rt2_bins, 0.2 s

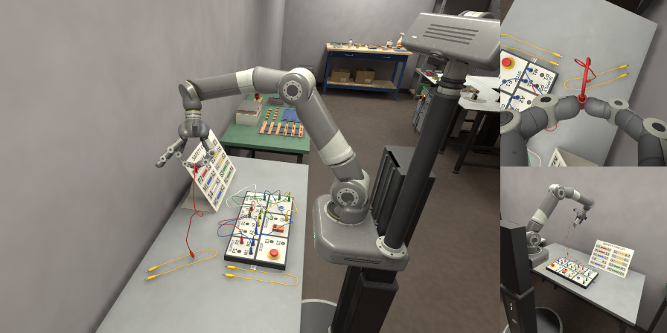R 617 -36 1266, -12 47 -87, 95 30 3, 4, tips 0 -16 159, 30 126 155, 0 11 162, -30 126 155. Base. Camera 303 886 1844, 10 -85 -51, -99 -13 2

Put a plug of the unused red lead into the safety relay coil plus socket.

0 130 139 162 154 139 130 255 128 128 128 128 128 128 128 128 128 128 128 128 128 128 128
